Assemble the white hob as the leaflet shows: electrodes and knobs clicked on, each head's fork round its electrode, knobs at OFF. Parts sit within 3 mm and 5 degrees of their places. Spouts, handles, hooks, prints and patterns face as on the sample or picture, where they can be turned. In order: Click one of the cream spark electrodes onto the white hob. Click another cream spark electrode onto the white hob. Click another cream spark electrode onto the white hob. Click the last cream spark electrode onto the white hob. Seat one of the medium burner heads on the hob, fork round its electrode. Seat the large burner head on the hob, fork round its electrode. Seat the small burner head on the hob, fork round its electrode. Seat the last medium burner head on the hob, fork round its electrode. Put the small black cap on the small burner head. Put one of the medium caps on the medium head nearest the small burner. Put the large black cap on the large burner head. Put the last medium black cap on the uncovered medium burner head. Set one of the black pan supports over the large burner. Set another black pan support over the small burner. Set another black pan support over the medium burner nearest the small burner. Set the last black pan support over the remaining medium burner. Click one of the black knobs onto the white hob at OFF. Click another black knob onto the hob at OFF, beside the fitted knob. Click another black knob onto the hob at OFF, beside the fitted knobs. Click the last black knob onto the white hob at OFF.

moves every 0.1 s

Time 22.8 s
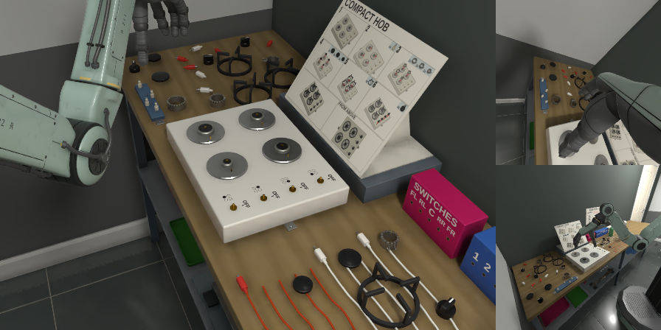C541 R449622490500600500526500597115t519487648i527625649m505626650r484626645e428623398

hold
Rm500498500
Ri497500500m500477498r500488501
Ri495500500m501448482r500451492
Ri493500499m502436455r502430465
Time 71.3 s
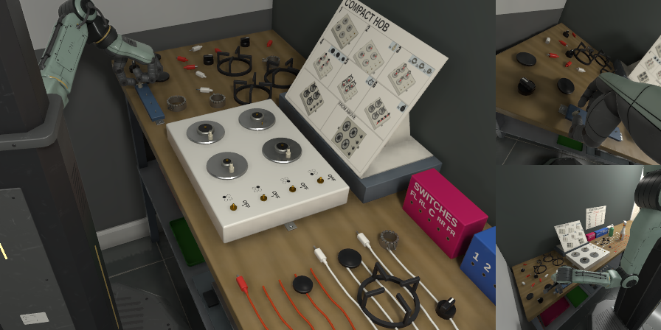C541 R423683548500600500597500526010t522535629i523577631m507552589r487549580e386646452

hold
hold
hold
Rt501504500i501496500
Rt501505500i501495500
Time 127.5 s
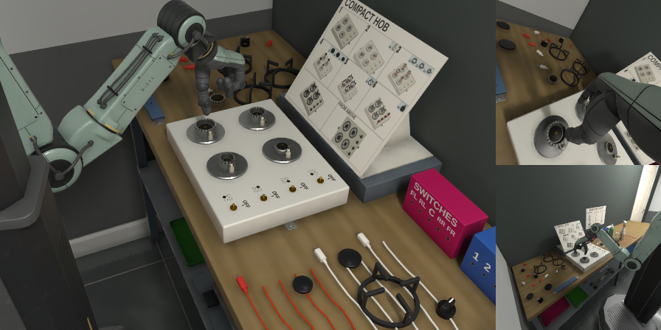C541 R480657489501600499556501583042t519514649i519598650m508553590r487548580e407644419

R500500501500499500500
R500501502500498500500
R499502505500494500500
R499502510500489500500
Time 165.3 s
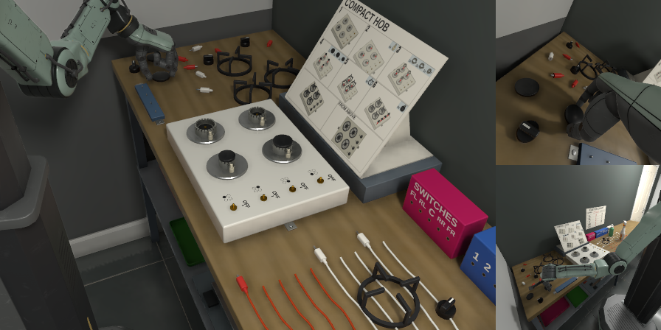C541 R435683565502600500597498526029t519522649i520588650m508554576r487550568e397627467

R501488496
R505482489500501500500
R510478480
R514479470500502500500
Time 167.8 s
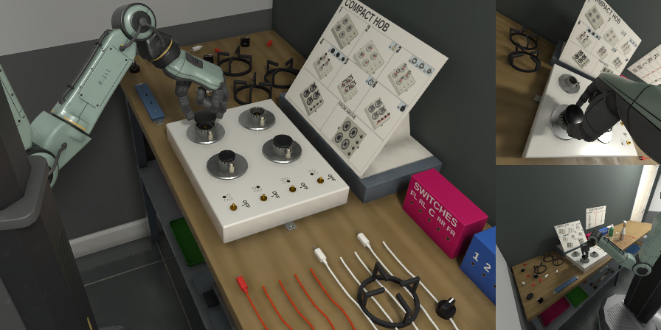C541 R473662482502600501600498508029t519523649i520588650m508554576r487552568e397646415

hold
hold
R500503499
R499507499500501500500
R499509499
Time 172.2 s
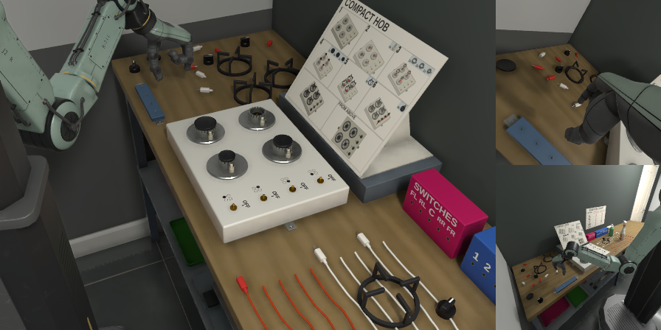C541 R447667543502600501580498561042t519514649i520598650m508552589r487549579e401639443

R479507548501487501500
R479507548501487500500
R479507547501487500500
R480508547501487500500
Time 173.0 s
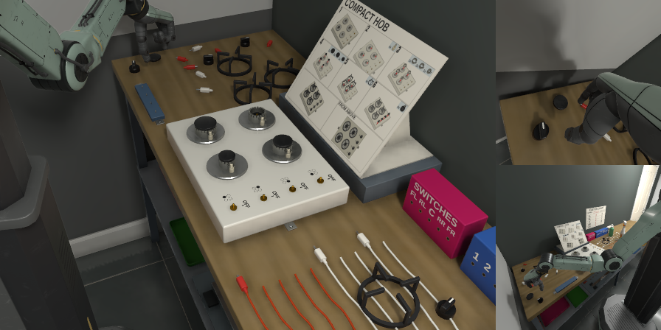C541 R429675585502600501549499587042t519514649i520598650m508552589r487549579e402623471

R488510529502492501500
R493506518502495501500
R497503508
hold
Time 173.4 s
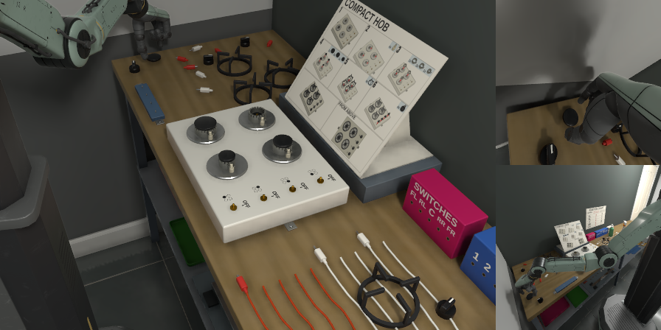C541 R425678594501600502542498591042t519514649i520598650m508552589r487549579e402617479

hold
R501500500
R501500501500500500500
hold
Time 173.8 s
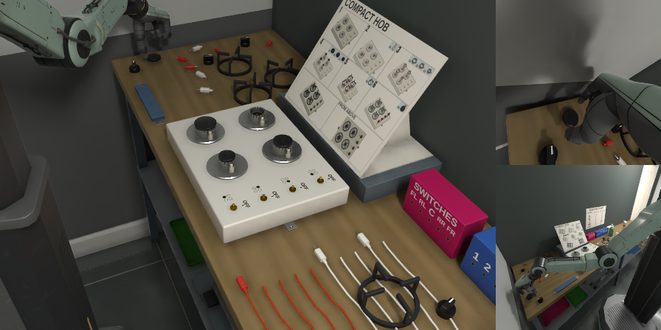C541 R425678594501600502542498591042t519514649i520598650m508552589r487549579e403617479

R500500500
hold
hold
R500504500t500502500i500499500
R500508500t500505500i500496500
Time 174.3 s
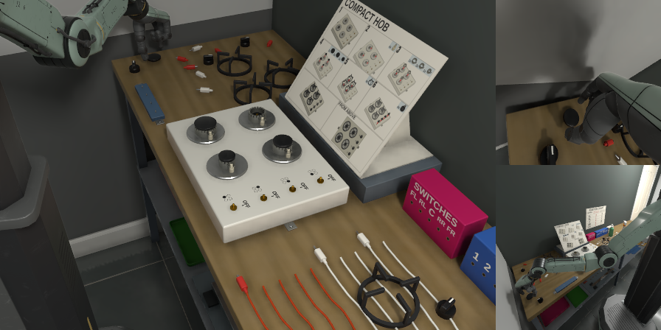C541 R425679594501600502542498591041t519515649i520598650m508552589r487549579e403617479

R500512500t500509500i500492500
R500514500t500511500i500490500
R500509500t500511500i500489500
R500503500t500510500i500489500
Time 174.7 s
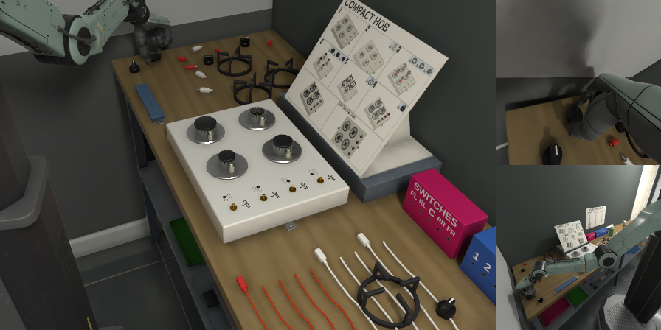C541 R425683594501600502542498591025t519525649i520586651m508552589r487549579e403616479

Rt500510500
Rt501501499i501496499
Rt501504499i501492498m500500498r500500498
Rt501508498i501489497m500500496r500500496
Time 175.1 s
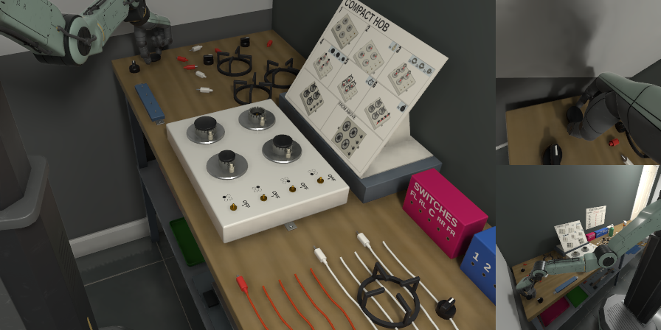C541 R425683594501600502542498591024t519525649i520584650m508552589r487549579e403616480

Ri501491498
Rt501510498i501490498m500500496r500500497
Rm500500496r500500497
Rm500500496r500500497
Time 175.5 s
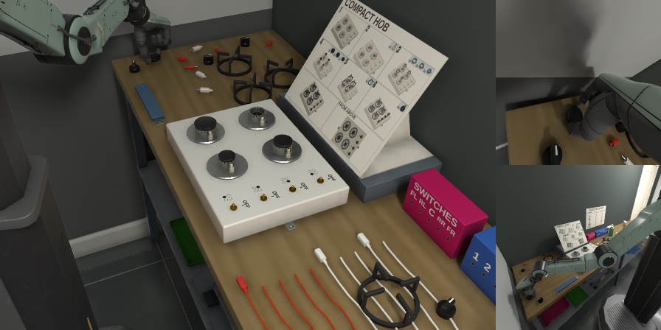C541 R425683594501600502542498591023t519525649i520583650m508552583r487549574e403616480

R500502499m500500496r500501497
Rm500500496r500501497
hold
R500501499m500501497r500501497
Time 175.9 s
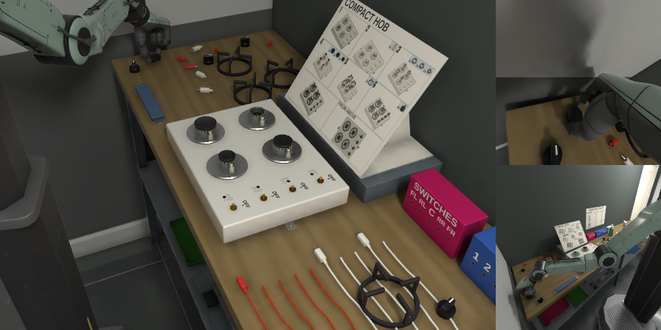C541 R425683594501600502542498591023t519525648i520583650m508552578r487550570e403616479

R500499499
R501493498
R504485496500501500500m500501499r500501498
R510479489
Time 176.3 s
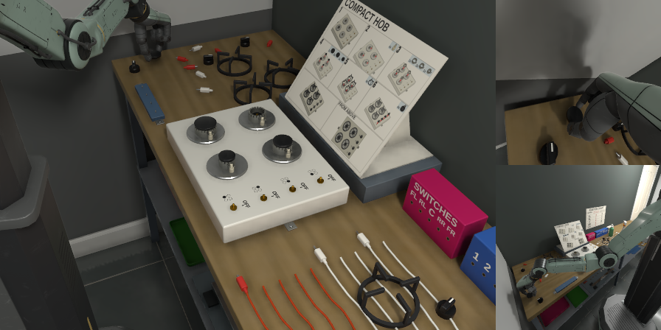C541 R427679593501600502543498590024t519525648i520583650m508554576r487551568e403618478

R516476480500502500500
R524479470499503500500
R530484464499504500500
R533490460500505500500
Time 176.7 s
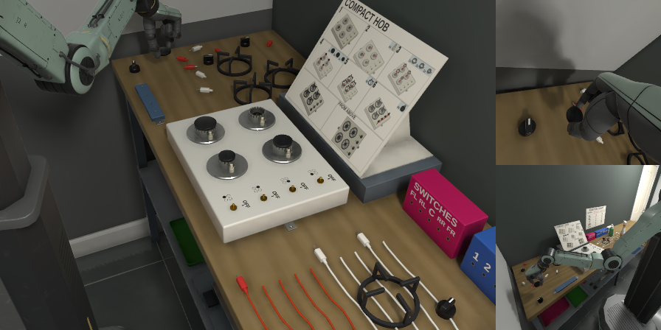C541 R438671579501600502547497588024t519525648i520583650m508554576r487552567e405626468

R535493458499505501500
R535494457499504501500
R535494458499504500500
R535495458499505500500
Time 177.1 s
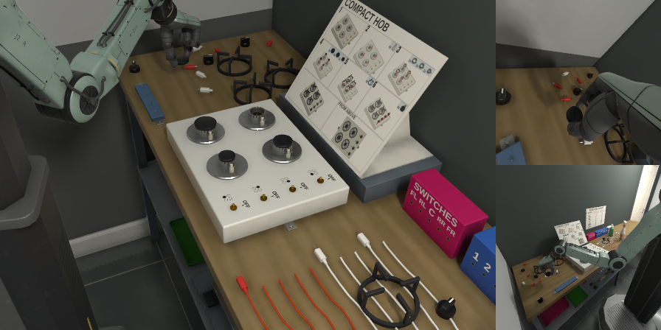C541 R451668562501600502552498585024t519525648i520583650m508554576r487552567e409633455

R535494458499505500500
R535495457499505500500
R535495458499505500500
R535494458499505500500
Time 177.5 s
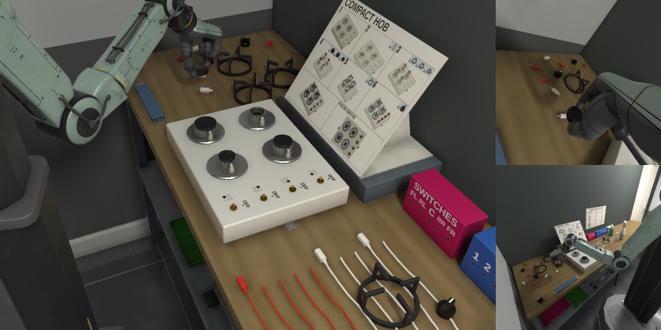C541 R468665540501600502560498580024t519525648i520583650m508554576r487552567e412638444

R535494458499505500500
R535495458499504500500
R535494458499504500500
R535494458499505500500
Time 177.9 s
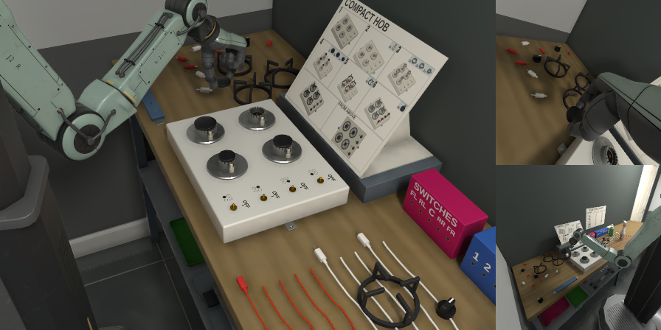C541 R481663524500600502564499577024t519525648i520583650m508554576r487552567e414640436

R534494458500505500500
R534495458500505500500
R533498460499505500500
R529500465499504500500
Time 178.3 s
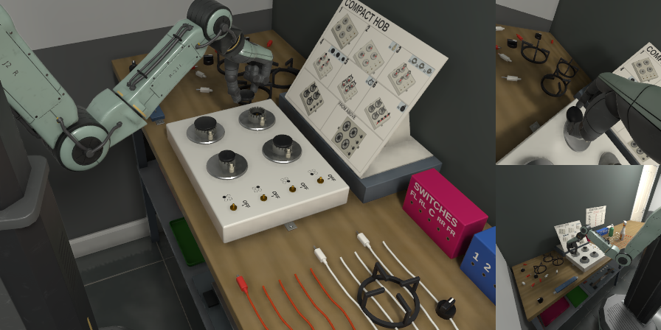C541 R498661503500600502570499571024t519525648i520583650m508554576r487552567e418640430

R523501472499503500500
R514502483
R506501492
hold
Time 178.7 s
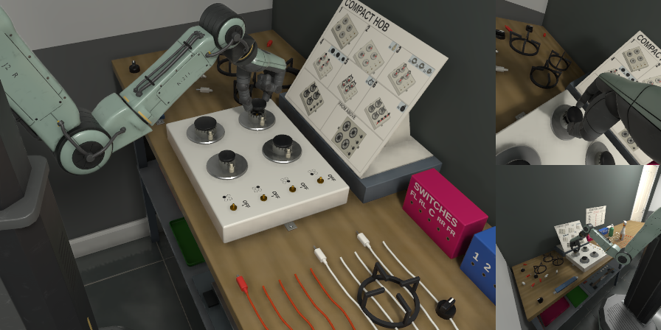C541 R503662496500600501572499570024t519525648i520583650m508554576r487552567e420640427

R500500500
hold
R500499500500501500500
R500499500
